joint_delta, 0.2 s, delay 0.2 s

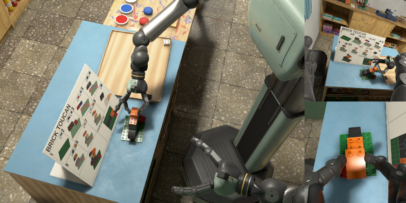R joints 21 40 -42 81 -45 -5 117, 544 -152 881, 31 63 -71, 89 -45 0, 25, tips 0 -22 144, 23 82 144, 0 21 146, -23 80 145. L joints -8 38 35 126 -68 6 164, 510 287 1266, 70 -67 -25, -61 -74 26, 126, tips 0 76 145, 23 -74 147, 0 -74 147, -23 -74 147. Torso joints 926. Base. Camera 733 586 2166, -18 -50 -85, -95 32 2

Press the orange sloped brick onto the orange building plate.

R502500501501498498502485t500528487i500496501m500458476r500498500 B500500500
